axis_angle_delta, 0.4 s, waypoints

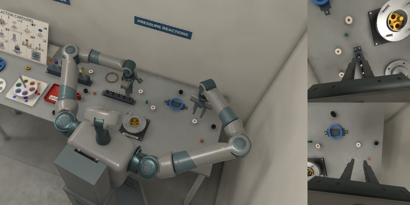R 537 -321 201, -1 0 -100, -4 -100 0, 36. L 533 140 87, 0 0 -100, -100 -3 0, 24. Base. Camera -421 -423 1623, 52 21 -83, 46 -89 6

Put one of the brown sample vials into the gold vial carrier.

right position: 0.0 0.1 0.0
left position: -0.2 0.1 -2.6
base: 0.0 0.0 0.0
